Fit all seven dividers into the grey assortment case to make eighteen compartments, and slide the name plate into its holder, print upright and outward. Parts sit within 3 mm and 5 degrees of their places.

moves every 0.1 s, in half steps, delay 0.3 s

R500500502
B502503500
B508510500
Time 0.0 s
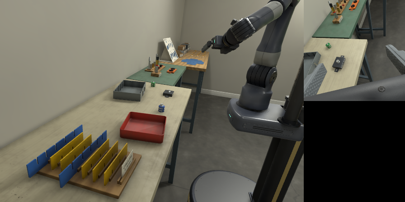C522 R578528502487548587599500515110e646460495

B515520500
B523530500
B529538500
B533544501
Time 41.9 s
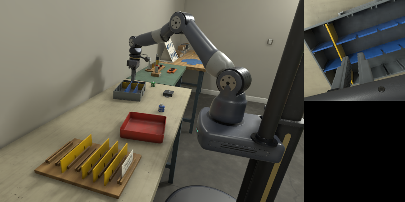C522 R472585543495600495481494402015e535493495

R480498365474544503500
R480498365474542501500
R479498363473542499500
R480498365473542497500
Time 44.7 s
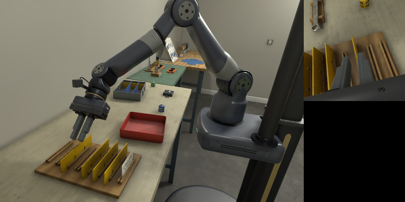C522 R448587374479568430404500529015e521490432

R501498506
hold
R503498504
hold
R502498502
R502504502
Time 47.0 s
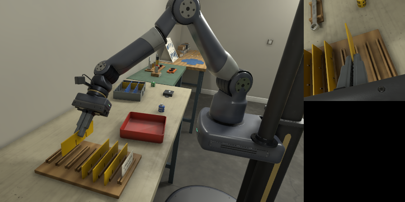C522 R448581381475568431406499533002e526485436

R521496626501530494500
R519498627501532494500
R520500631501532494500
R519500629501532496500
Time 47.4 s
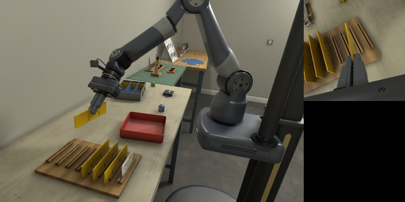C522 R452577411464570438416504554002e534477447

R519500629499532496500
R519500627499532496500
R519502629502534498500
R520500631502534500500
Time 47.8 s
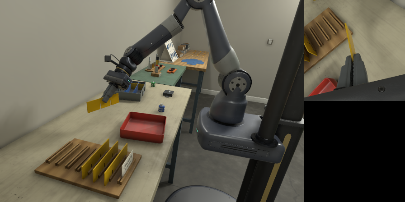C522 R456577439452571448431507572002e540473457

R520500631502534500500
R519500629502534500500
R517500629502534502500
R519498629502532502500
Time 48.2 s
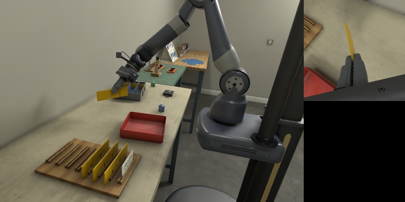C522 R459577464443571460449507586002e546471466

R520498631503532504500
R520498631503532504500
R519500629505530503500
R519500629505528503500
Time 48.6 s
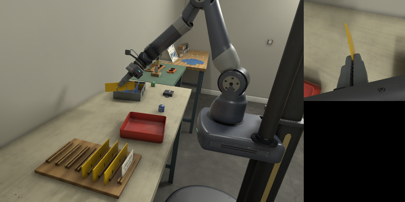C522 R463577492434571476471506596002e550472475

R520500631505528505500
R522502630507526505500
R520508624507524503500
R519520614505522503500
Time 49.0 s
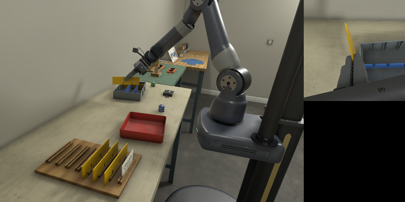C522 R467578524428569495495502600002e552475484

R517528594502516502500
R511534559500510500500
R505532528498506498500
R503518508
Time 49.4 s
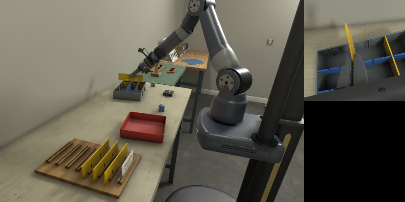C522 R471582545427568506508500600002e552481495

hold
hold
hold
hold
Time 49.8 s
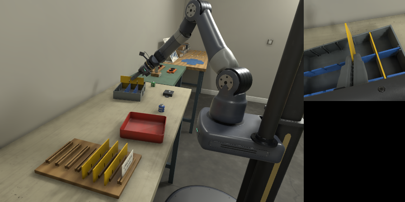C522 R472586549428569507510501599002e550484498

hold
R499498496
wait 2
R502500498
hold
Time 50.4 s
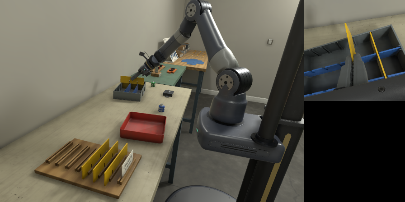C522 R471586549428569507510501599002e550484498

hold
R502502500
R502506502
R500508502
R500510500
R502510498
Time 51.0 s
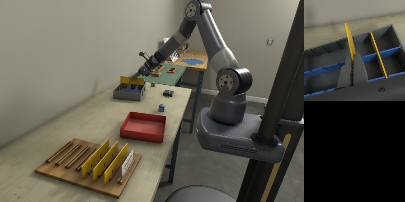C522 R471587549428569507510501599002e550484498

R502510498
R502510500
R500510500
R502510500
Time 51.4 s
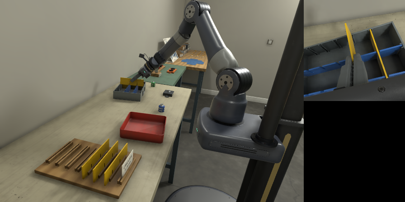C522 R471590549428569507510501599002e549486499

R502510498
R502510498
R500510498
R500510498
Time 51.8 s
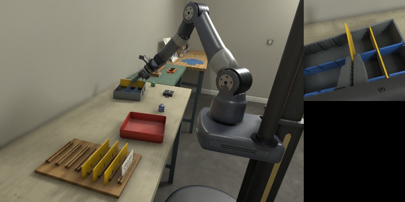C522 R471592549428569507510501599002e548487501

R502510498
R502510498
R502510498
R500510498
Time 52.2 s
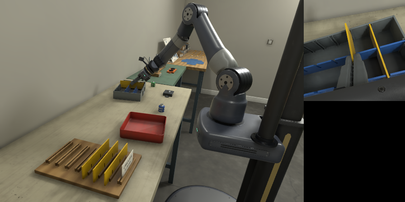C522 R471595549428569507510500599002e548488502

R500510498
R502510498
R502510498
R502510498
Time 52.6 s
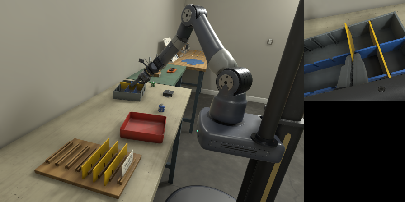C522 R471597549428569507510500599002e547490503

R500510498
R500510498
R502508498
hold
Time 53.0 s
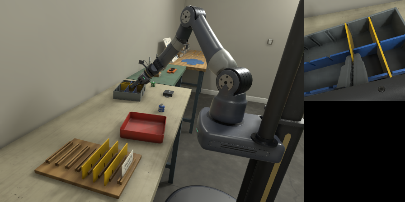C522 R471600549428569507510501599002e546491504

hold
R500500500
hold
hold
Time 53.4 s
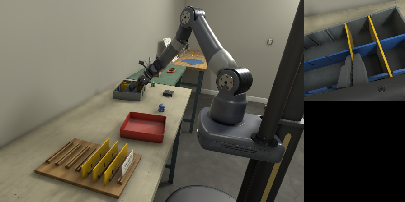C522 R471600549427568507510500599002e546492504

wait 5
R502498500500500500513
hold
hold
R500498498
